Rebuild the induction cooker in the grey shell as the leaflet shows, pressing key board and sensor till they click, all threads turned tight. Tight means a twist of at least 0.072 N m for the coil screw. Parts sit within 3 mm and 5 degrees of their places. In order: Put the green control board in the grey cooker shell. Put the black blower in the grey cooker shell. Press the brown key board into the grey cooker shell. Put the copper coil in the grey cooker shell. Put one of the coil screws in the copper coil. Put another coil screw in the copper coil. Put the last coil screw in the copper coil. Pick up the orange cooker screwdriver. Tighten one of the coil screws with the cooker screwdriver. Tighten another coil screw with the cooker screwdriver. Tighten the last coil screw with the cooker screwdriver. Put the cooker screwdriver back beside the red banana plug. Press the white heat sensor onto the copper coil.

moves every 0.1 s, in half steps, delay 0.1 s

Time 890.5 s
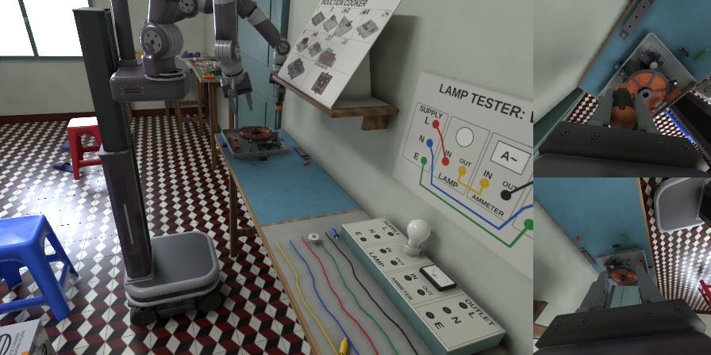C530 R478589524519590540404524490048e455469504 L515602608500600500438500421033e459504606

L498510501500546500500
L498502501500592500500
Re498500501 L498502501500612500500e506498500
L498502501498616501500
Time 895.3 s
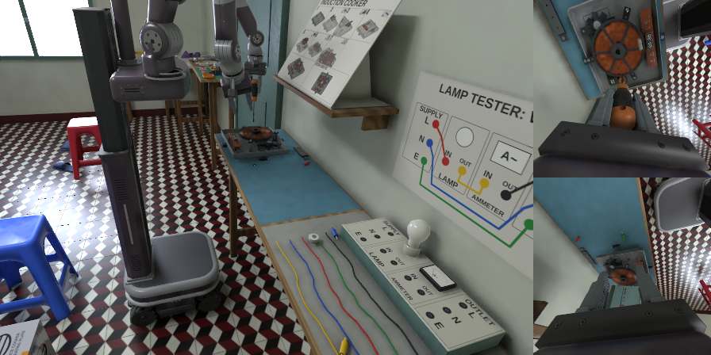C530 R478589524519590540404524490048e455469504 L487596618500600500400500505033e444484612

L467496509500392500500
L467498509500392500500
L467498509500392500500
L471498508502400499500
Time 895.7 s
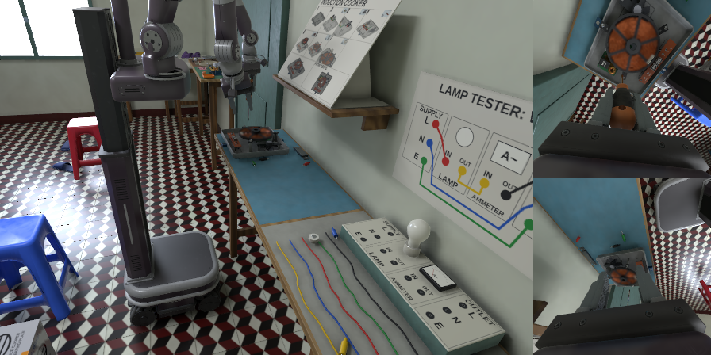C530 R478589524519590540404524490048e455469504 L480596620500600500429500429033e441481613

L479498505500438500500
L492498503500480500500
R498498501
hold
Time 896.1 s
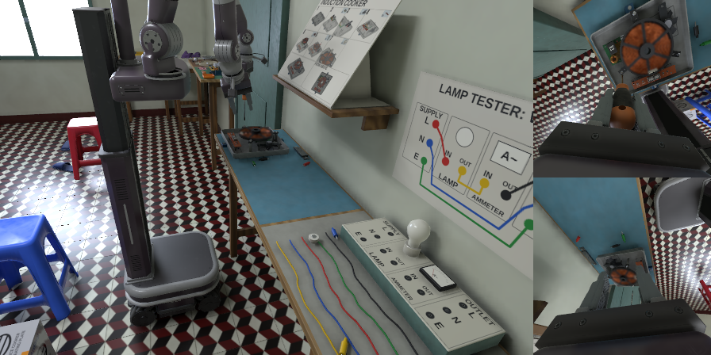C530 R478589524519590540404525490048e455469504 L476596622500600500470500405033e439480614

L497500499500500500500
L498516501
L501532502
L501532502
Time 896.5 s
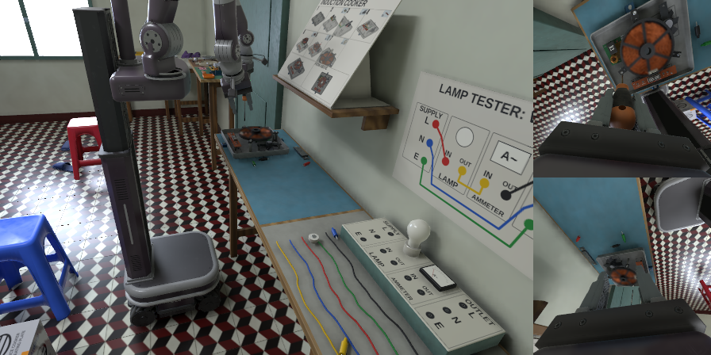C530 R478589524519590540404525490048e455469504 L476598621499600500470500405033e440481614

L498524501501508497500
L496514499499548498500
L498504501500592500500
L498504501500610500500
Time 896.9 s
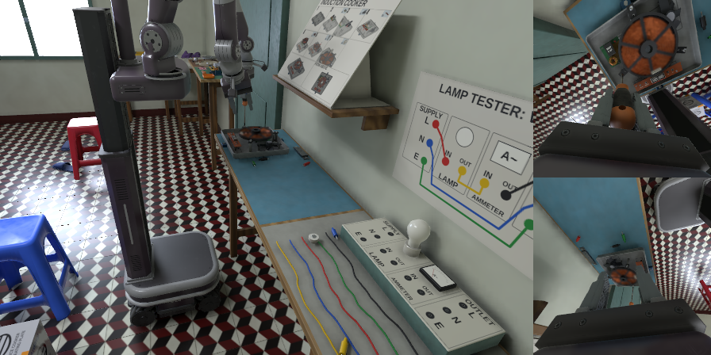C530 R478589524519590540404524490048e455469504 L476603622500600500455500410033e443485615

L500504500498614501500
L498504501498616501500
L497504499498616501500
L497504499498616501500
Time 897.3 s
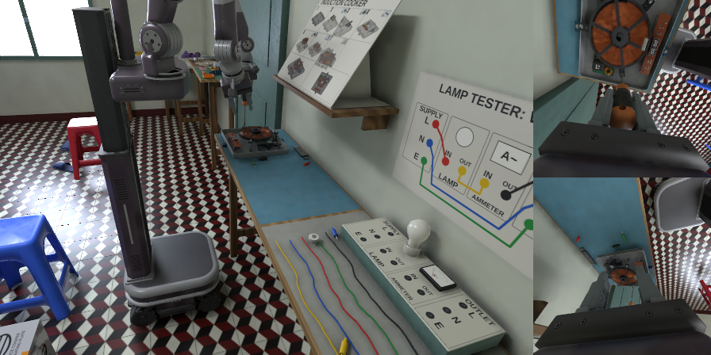C530 R478589524519590540404525490048e455469504 L476603622500600501403500475033e443485615

L497504499498616501500
L496504499498616501500
L496504499498614501500
L496504499498616501500
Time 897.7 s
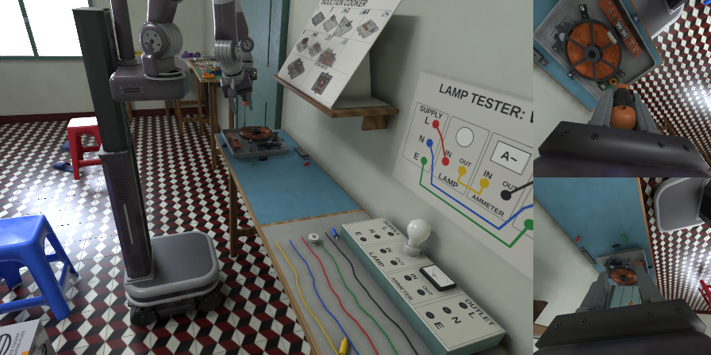C530 R478589524519590540404525490048e455469504 L476603622500600501419500559033e443485615

L496504499498616501500
L496504499501616502500
L496502499501616502500
L496502499501614502500
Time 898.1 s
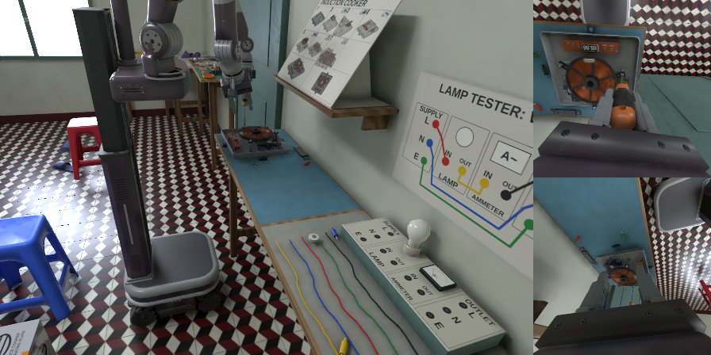C530 R478589524519590540404524490048e455469504 L476603622500600500494500600033e443485615

L496502501501614502500
L494502502500616500500
L494502502500616500500
L496502501501614502500
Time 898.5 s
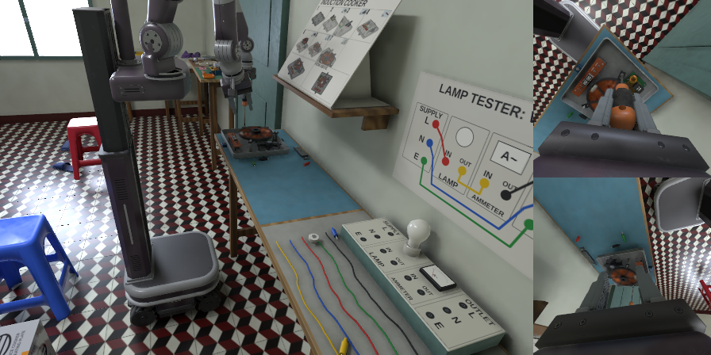C530 R478589524519590540404524490048e455469504 L476603621501600500573500568033e443485615

L496502501501614502500
L496502501502616499500
L496502501502606499500
L497502503502566499500
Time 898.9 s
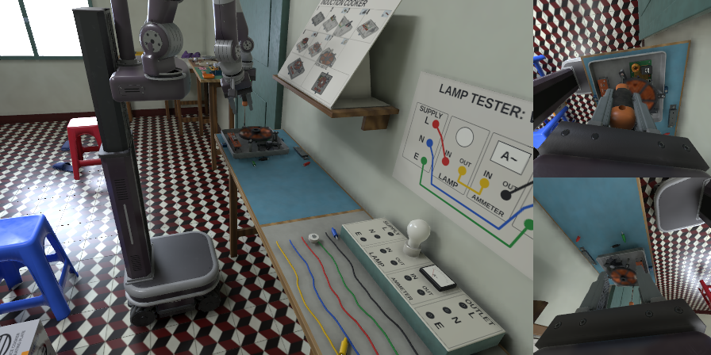C530 R478589524519590540404524490048e455469504 L476603621500600500599500488033e443485615

L499502503500522500500
hold
L498502501502500499500
hold
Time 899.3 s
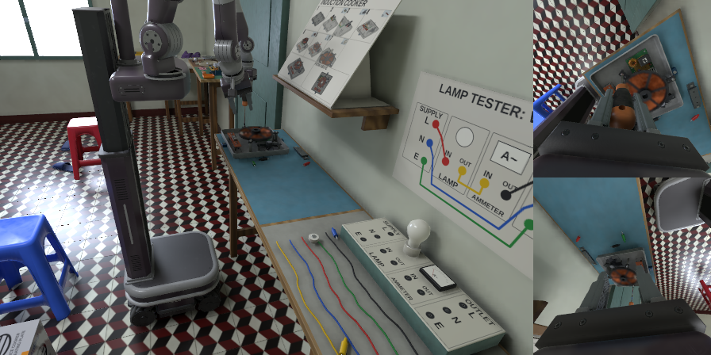C530 R478589524519590540404525490048e455469504 L476603622500600499591500459033e443485615

hold
L497494503
L497488503500492500500
L498486501502452499500
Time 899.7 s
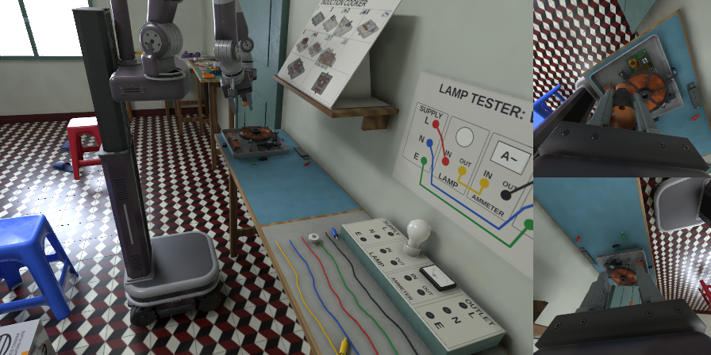C530 R478589524519590540404524490048e455469504 L476603622500600500591500459033e443485615

L497492499502408499500
L497496499500390500500
L498498501500386500500
L498498501500386500500
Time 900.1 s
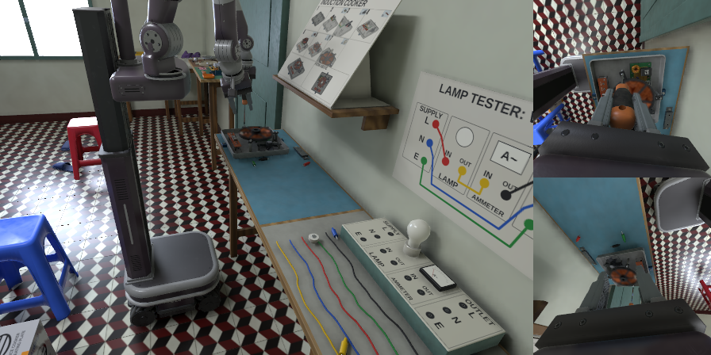C530 R478589524519590540404525490048e455469504 L476601622500600500599500516033e442484615

L498498501500386500500
L498498501502386499500
L497500499502386499500
L497498499499386498500
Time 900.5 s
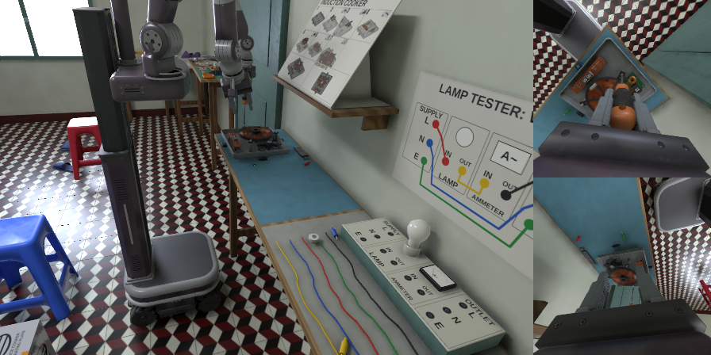C530 R478589524519590540404524490048e455469504 L476601622500600501551500586033e442484615

L497498499499386498500
L498498501500386500500
L498498501500386500500
L498498501500386500500
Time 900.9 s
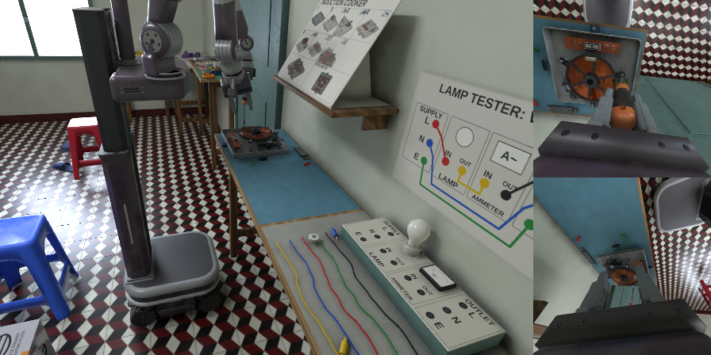C530 R478589524519590540404525490048e455469504 L476601622500600500466499594033e442484615

L498498501500386500500
L498498501501386497500
L497498499501384497500
L497498499500386500500
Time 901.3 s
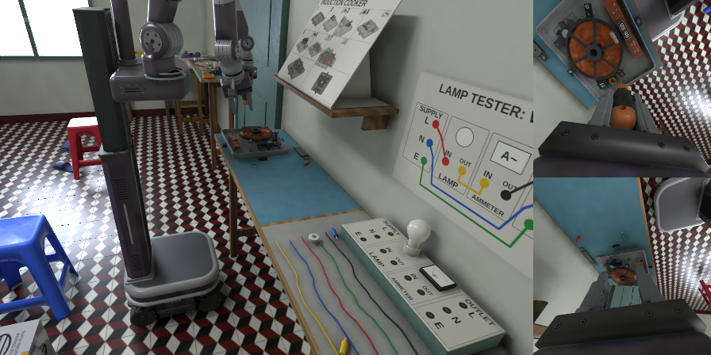C530 R478589524519590540404524490048e455469504 L476601622500600500406500534033e442484615

L498498501500386500500
L498498501502386499500
L498498501501386497500
L498498501499386498500
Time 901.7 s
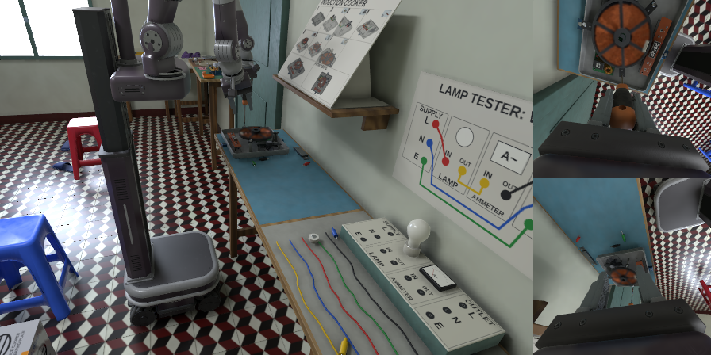C530 R478589524519590540404524490048e455469504 L476601622500600501414500449033e442484614

L496500501500394500500
L496506501500434500500
L498514501502486499500
L500510500500546500500
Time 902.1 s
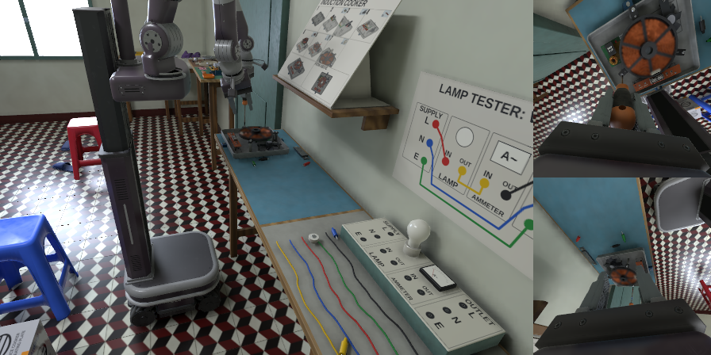C530 R478589524519590540404525490048e455469504 L476602622500600500469500405033e442484615

L498502501500592500500
L498502501499610498500
L498502501498616501500
L497502499498616501500
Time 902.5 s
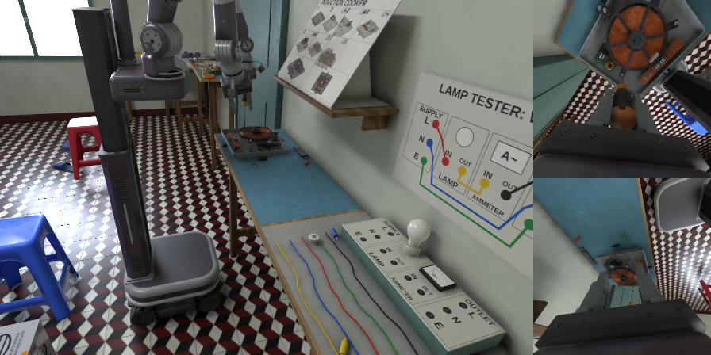C530 R478589524519590540404524490048e455469504 L476603622500600501423501436033e443485615

L497502499500614500500
L497502499500616500500
L497502499498618501500
L497502499498618501500
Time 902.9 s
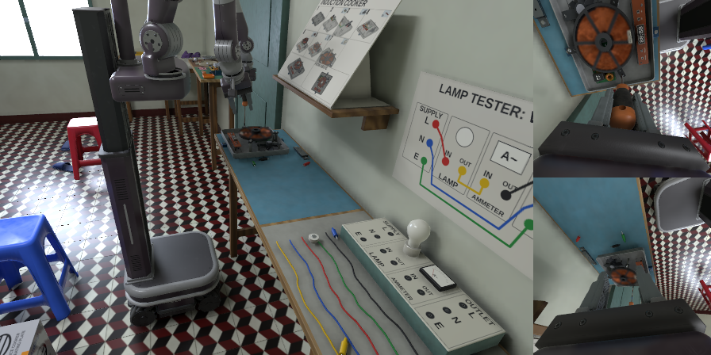C530 R478589524519590540404524490048e455469504 L476603622500600501402500518033e443485615

L496502499498616501500
L496504499498616501500
L496504499501616502500
L496502499501616502500
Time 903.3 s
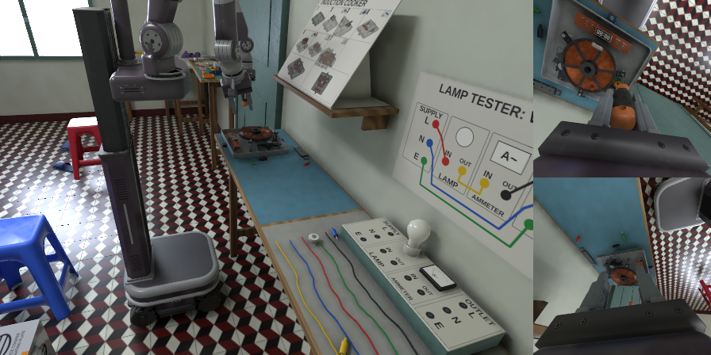C530 R478589524519590540404524490048e455469504 L476603622501600500452500588033e443485615

L496502501501616502500
L496504501501616502500
L496504501500616500500
L496502501500616500500
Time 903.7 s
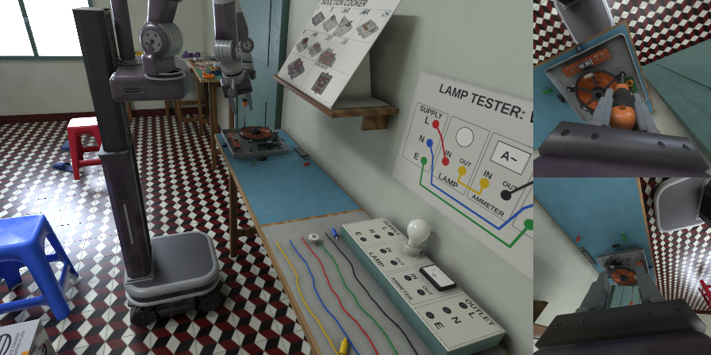C530 R478589524519590540404524490048e455469504 L476603621500600500537500593033e443485615

L496502501501616502500
L496502501501614502500
L496502501500614500500
L496502501500616500500
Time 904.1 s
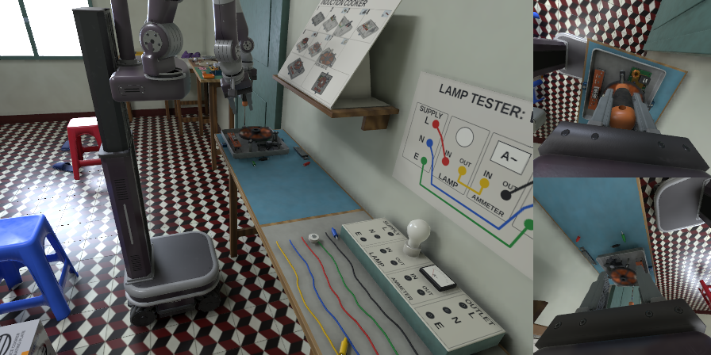C530 R478589524519590540404524490048e455469504 L476603621500600500595500531033e443485615

L496502501502610499500
L496502501502568499500
L498502501500524500500
hold
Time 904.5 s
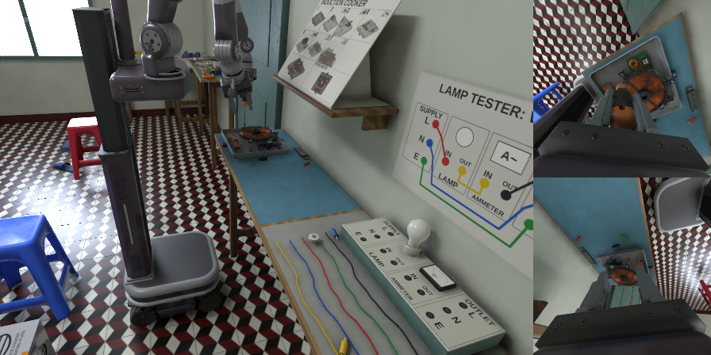C530 R478589524519590540404525490048e455469504 L476603621500600500592500461033e443485615

hold
L496494501
L496488501502492499500
L498488501502452499500
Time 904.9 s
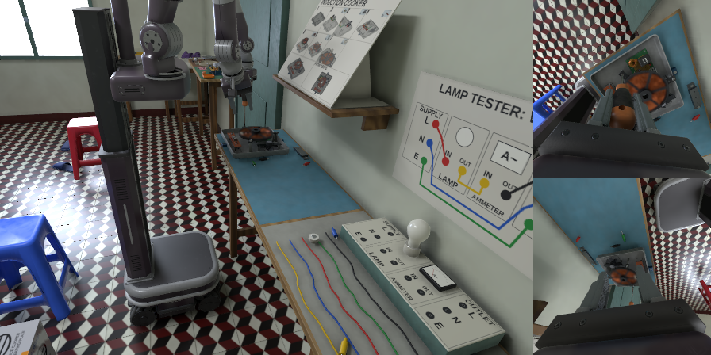C530 R478589524519590540404524490048e455469504 L476603622500600500591500459033e443485615

L497492499500408500500
L497496499500390500500
L498498501500386500500
L498500501500386500500
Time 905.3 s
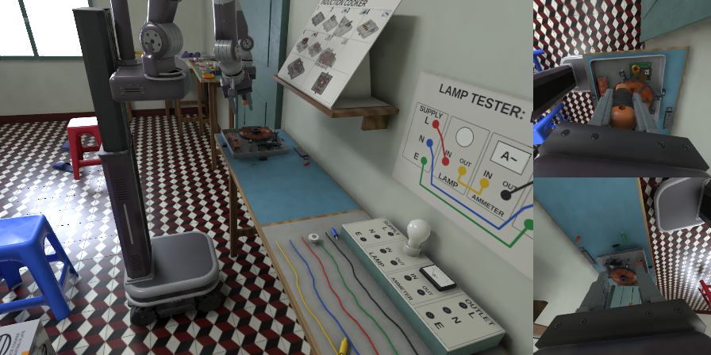C530 R478589524519590540404525490048e455469504 L476601622500600501599500516033e442484615

L498498501502386499500
L497498499502386499500
L497498499499386498500
L498498501499386498500
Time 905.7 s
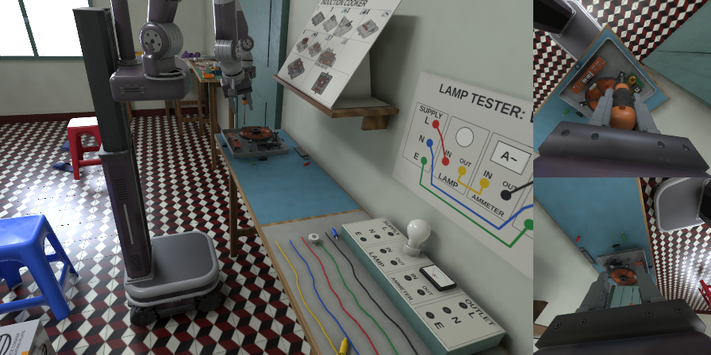C530 R478589524519590540404524490048e455469504 L476602622500600501550499586033e442484614

L498498501500386500500
L498498501500386500500
L498498501500386500500
L498498501500386500500
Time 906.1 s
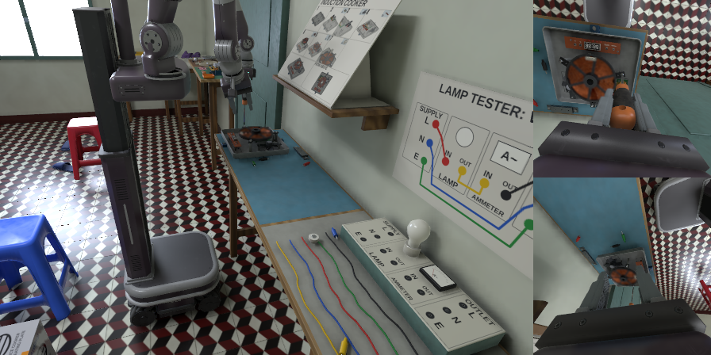C530 R478589524519590540404524490048e455469504 L476602622500600500466500594033e442484615

L498498501501386497500
L498498501501386497500
L497498499500386500500
L498498501500386500500
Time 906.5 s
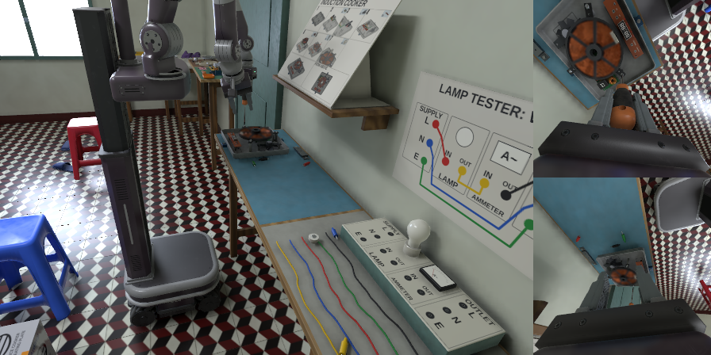C530 R478589524519590540404524490048e455469504 L476602622500600500406500534033e442484615

L498498501502384499500
L498498501502386499500
L498498501499386498500
L498498501499384498500
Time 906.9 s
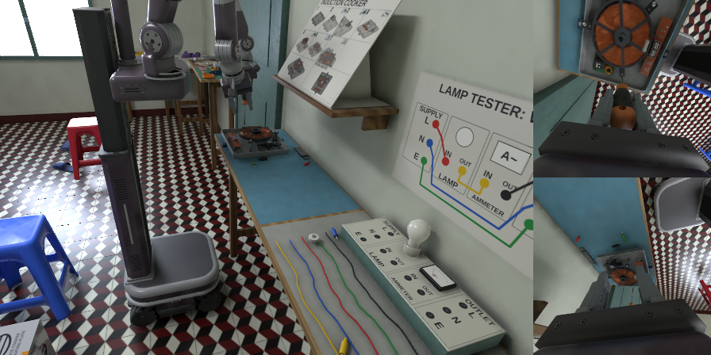C530 R478589524519590540404524490048e455469504 L476602622500600501414500449033e442484614

L496498501502394499500
L496506499502436499500
L497514499500486500500
L500510500500546500500
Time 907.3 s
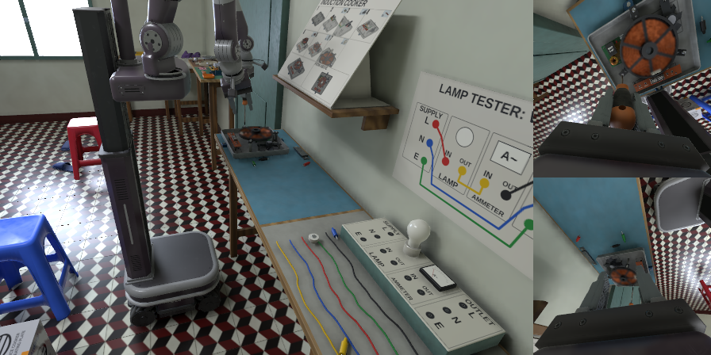C530 R478589524519590540404525490048e455469504 L476602622500600501469501405033e442485615

L498502501500592500500
L498502501499612498500
L498502501498614501500
L498502501498616501500
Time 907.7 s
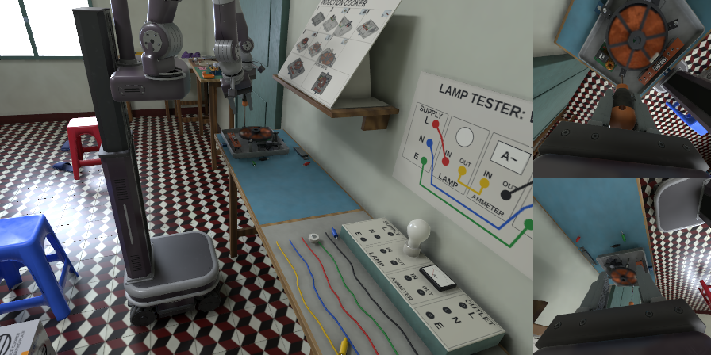C530 R478589524519590540404524490048e455469504 L476603622500600501423501437033e443485615

L497502499500616500500
L497502499500616500500
L497502499498616501500
L496504499498616501500
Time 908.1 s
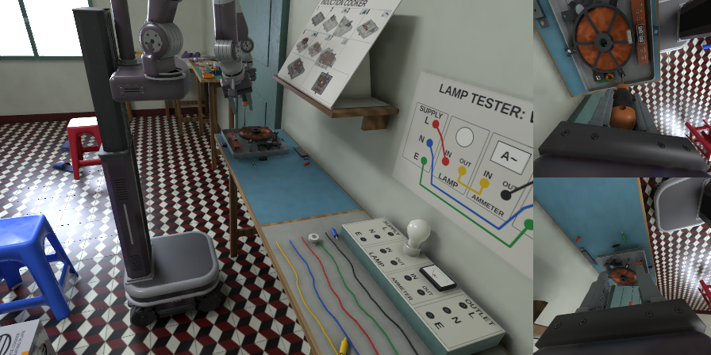C530 R478589524519590540404524490048e455469504 L476603622500600501402500519033e443485615

L496504499498614501500
L496502499500616500500
L496502499500618500500
L496504499501616502500
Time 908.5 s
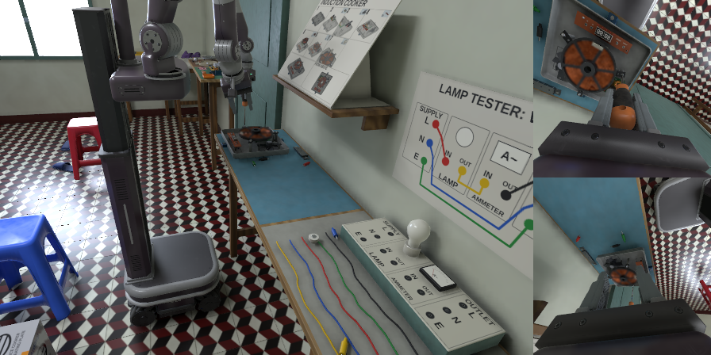C530 R478589524519590540404525490048e455469504 L476603622501600500451500587033e443485615

L496504501501614502500
L496502501501616502500
L496502501501616502500
L496502501500616500500
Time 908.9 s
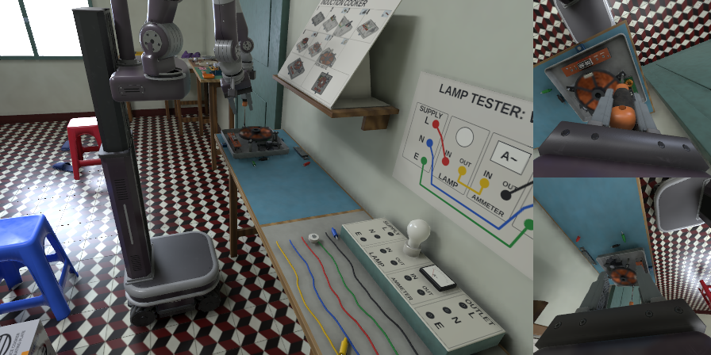C530 R478589524519590540404525490048e455469504 L476603621500600500536500593033e443485615

L496502501500616500500
L496502501500616500500
L496502501502616499500
L496502501502616499500
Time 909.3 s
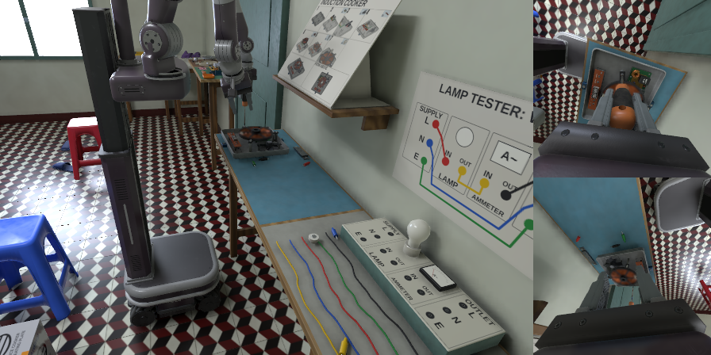C530 R478589524519590540404525490048e455469504 L476603622500600500595500531033e443485615

L498502501500608500500
L499502503500568500500
hold
L498502501502504499500
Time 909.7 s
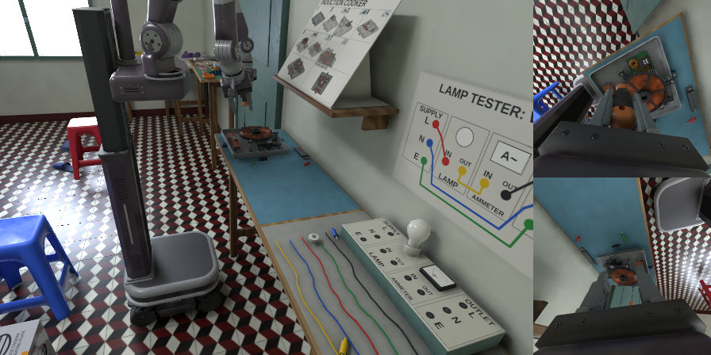C530 R478589524519590540404524490048e455469504 L476603622500600500592500461033e443485615

hold
hold
L497494503
L497488503500494500500
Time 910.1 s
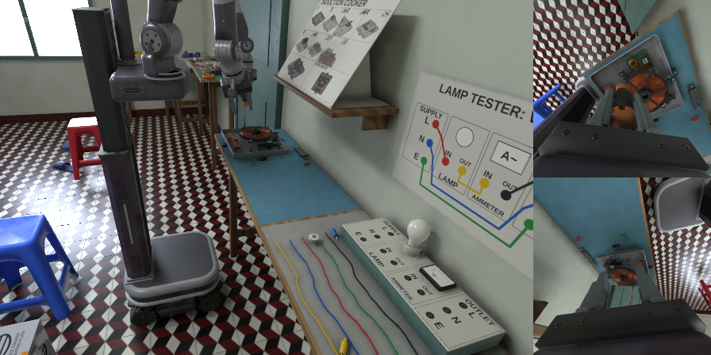C530 R478589524519590540404525490048e455469504 L476603621500600500591500459033e443485615

L498488501502452499500
L497492499502408499500
L497496499500392500500
L497498499500386500500
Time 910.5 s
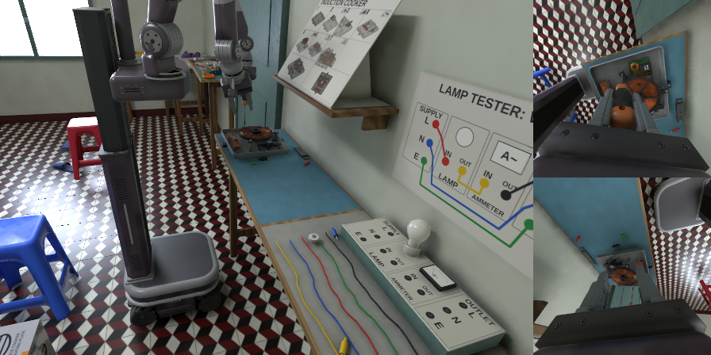C530 R478589524519590540404524490048e455469504 L476602622500600501600500495033e442484614

L498498501500384500500
L498498501500386500500
L498498501500386500500
L497498499502386499500
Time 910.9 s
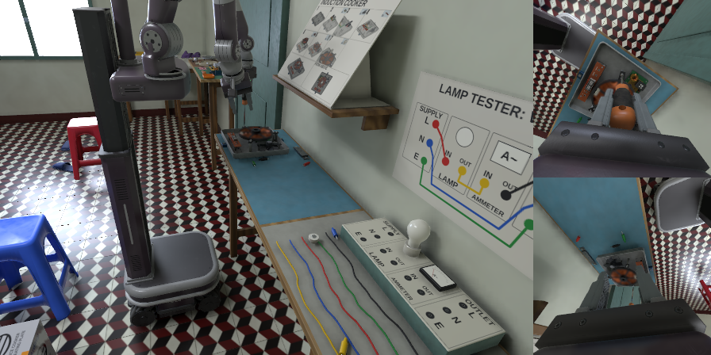C530 R478589524519590540404524490048e455469504 L476602622500600500568500573033e442484615

L497498499502388499500
L498498501499386498500
L498498501499386498500
L498498501500386500500
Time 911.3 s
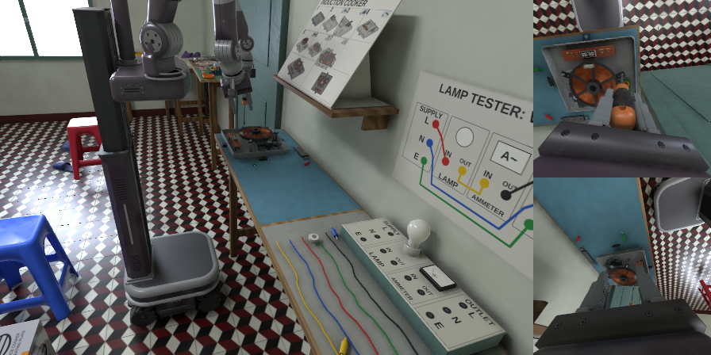C530 R478589524519590540404524490048e455469504 L476602622500600500487500599033e442484615

L498498501500386500500
L498498501502386499500
L498498501502386499500
L497498499499386498500
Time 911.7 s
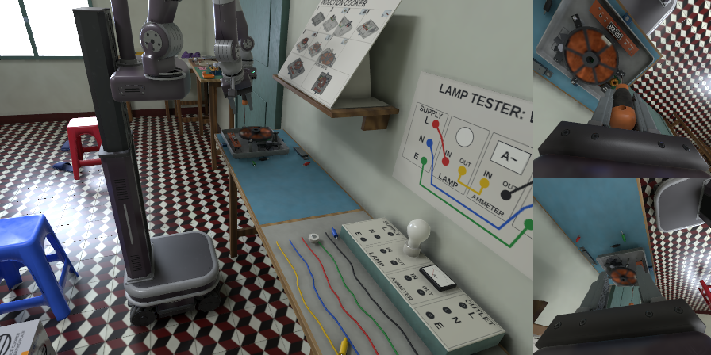C530 R478589524519590540404524490048e455469504 L476602622500600500415499553033e442484615

L497498499499386498500
L498498501502388499500
L498498501502388499500
L498498501499384498500
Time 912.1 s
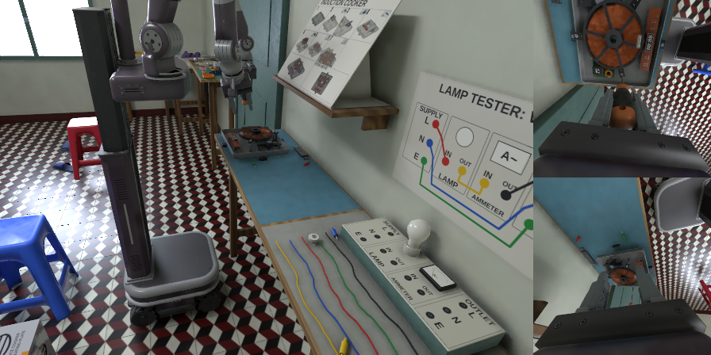C530 R478589524519590540404524490048e455469504 L476602622500600500405500469033e442484614

L496498501499386498500
L496500501500394500500
L498508501500434500500
L498514501502486499500
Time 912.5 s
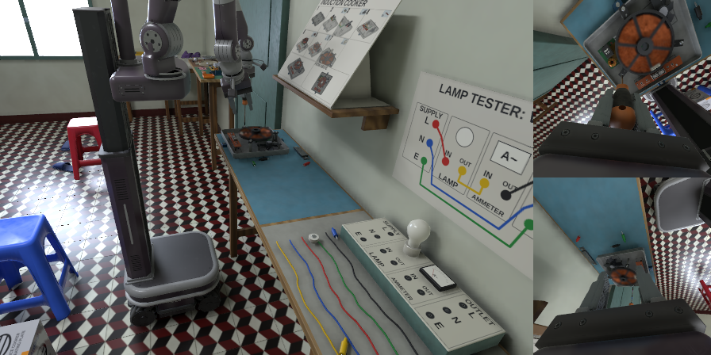C530 R478589524519590540404524490048e455469504 L476602622500600500461500408033e442484615

L498510501502546499500
L498504501500592500500
L498504501500612500500
L498504501498616501500
